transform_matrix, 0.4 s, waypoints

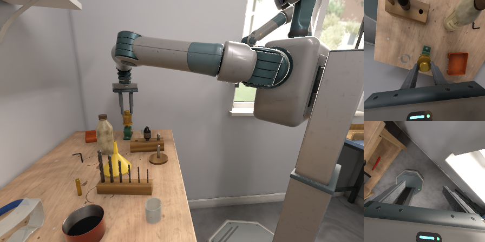R 369 -242 324, 0 0 -100, 0 -100 0, 128. L 739 381 156, 0 0 -100, 15 99 0, 40. Base. Camera -157 773 407, 70 -65 -30, -67 -74 4
right matrix: 1.000 0.000 -0.002 0.369 0.000 -1.000 0.000 -0.242 -0.002 0.000 -1.000 0.324; gripper: 0.128
left matrix: -0.989 0.149 0.000 0.739 0.149 0.989 0.000 0.381 0.000 0.000 -1.000 0.156; gripper: 0.040
base: 0.000 0.000 0.000

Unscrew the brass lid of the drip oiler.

right matrix: 1.000 0.000 -0.001 0.369 0.000 -1.000 0.001 -0.242 -0.001 -0.001 -1.000 0.324
left matrix: -0.340 0.940 -0.001 0.739 0.940 0.340 0.000 0.381 0.000 -0.001 -1.000 0.156
